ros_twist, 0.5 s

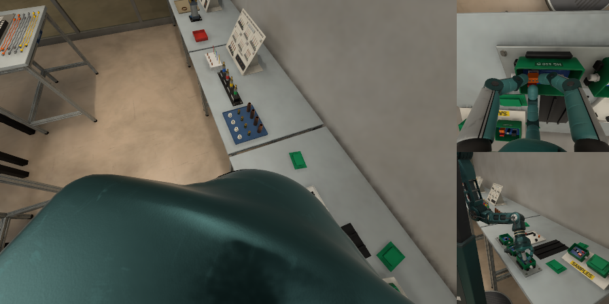R -17 -391 56, 12 -21 -97, 97 25 6, 15, tips 0 -18 152, 17 10 152, -8 5 149. Base. Camera 85 26 859, 39 19 -90, 43 -90 0

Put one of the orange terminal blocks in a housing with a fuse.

twist: {linear: {x: 0.000, y: -0.001, z: -0.009}, angular: {x: 0.00, y: 0.00, z: 0.00}}
gripper: {position: 0.000}
thumb: {thumb_x: 0.000, thumb_y: 0.000, thumb_z: 0.000}
index: {index_x: -0.004, index_y: 0.001, index_z: 0.001}
middle: {middle_x: 0.000, middle_y: 0.000, middle_z: 0.000}
cmd_vel: {linear: {x: 0.000, y: 0.000}, angular: {z: 0.000}}
